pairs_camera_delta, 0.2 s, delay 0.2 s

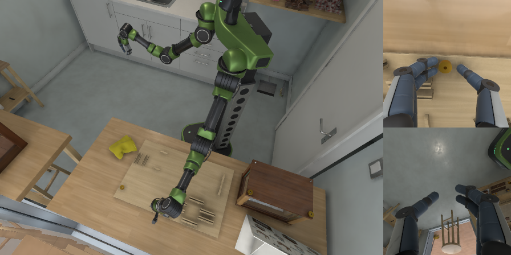R -546 -632 1673, -6 55 83, 78 55 -30, 32, tips 0 -25 145, 12 24 147, -12 24 147. L -169 464 1110, -6 55 83, -93 -34 16, 36, tips 0 27 146, 12 -26 147, -12 -26 147. Base. Camera 2038, 6 -55 -83

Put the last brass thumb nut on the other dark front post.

R: position x=+0 y=+0 z=+0 rotation rx=-0.1 ry=+0.0 rz=+0.0 grip=+1 thumb thumb_x=+0 thumb_y=+0 thumb_z=+0 index index_x=+0 index_y=+0 index_z=-1 middle middle_x=+0 middle_y=+0 middle_z=+0 | L: position x=+0 y=+0 z=+0 rotation rx=+0.0 ry=+0.0 rz=+0.0 grip=-12 thumb thumb_x=+0 thumb_y=-7 thumb_z=+0 index index_x=+0 index_y=+5 index_z=+0 middle middle_x=+0 middle_y=+5 middle_z=+0 | base forward=+0 left=+0 turn_left=+0.0
